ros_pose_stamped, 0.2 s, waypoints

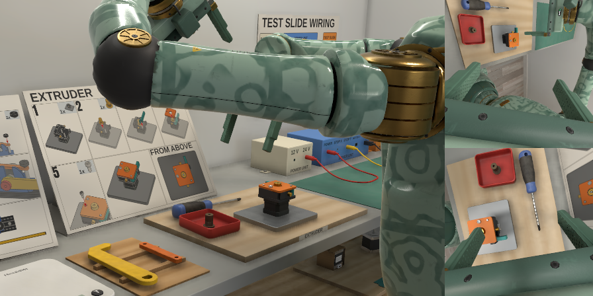R 578 -73 162, -1 41 -91, 100 0 -2, 110. L 485 164 356, 2 -70 -72, -25 -70 67, 110. Base. Camera -304 951 450, 66 -71 -22, -73 -69 4
right_pose: {position: {x: 0.5782, y: -0.0732, z: 0.1617}, orientation: {x: -0.693, y: -0.689, z: -0.144, w: 0.155}}
right_gripper: {position: 0.1099}
left_pose: {position: {x: 0.4849, y: 0.1644, z: 0.3557}, orientation: {x: 0.920, y: -0.112, z: 0.054, w: 0.372}}
left_gripper: {position: 0.1100}
base: {forward: 0.0000, left: 0.0000, turn_left: 0.000}

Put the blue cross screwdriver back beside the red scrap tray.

right_pose: {position: {x: 0.5631, y: -0.1084, z: 0.1833}, orientation: {x: -0.691, y: -0.690, z: -0.141, w: 0.164}}
right_gripper: {position: 0.1100}
left_pose: {position: {x: 0.4849, y: 0.1645, z: 0.3557}, orientation: {x: 0.919, y: -0.111, z: 0.053, w: 0.374}}
base: {forward: 0.0004, left: 0.0006, turn_left: -0.001}
